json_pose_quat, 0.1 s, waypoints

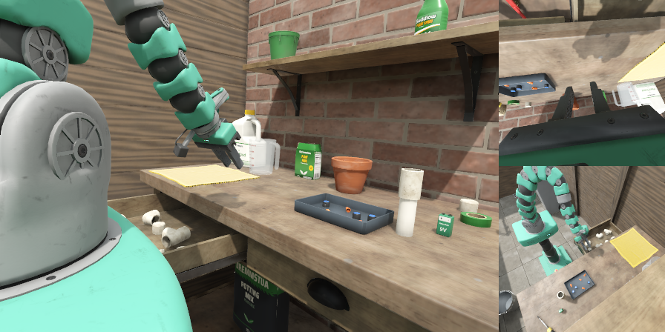R 486 285 282, 68 14 -72, -20 98 0, 31. Camera 38 -310 398, 64 75 -16, 77 -64 4
{"arm": {"position": [0.486, 0.285, 0.282], "rotation": [0.372, -0.094, 0.923, 0.036], "gripper": 0.031}}

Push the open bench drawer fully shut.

{"arm": {"position": [0.429, 0.339, 0.263], "rotation": [0.379, -0.079, 0.922, 0.032], "gripper": 0.023}}
